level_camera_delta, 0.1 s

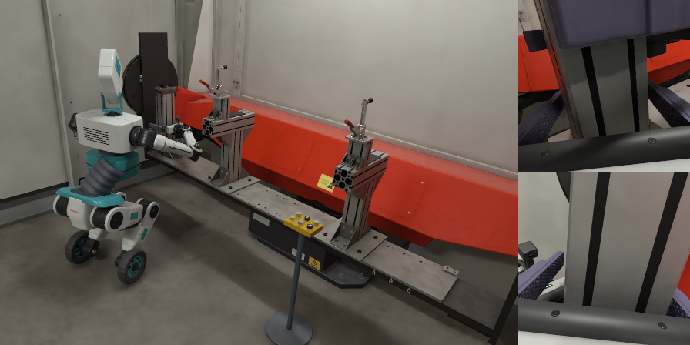R -627 820 2565, -83 0 56, 56 0 83, 128. L -558 910 2554, 93 2 36, 36 1 -93, 128. Base. Camera 1043, 3 41 91, 100 -7 0

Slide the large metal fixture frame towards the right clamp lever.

R476492474504492499500 L511494467503508500500 B500500500
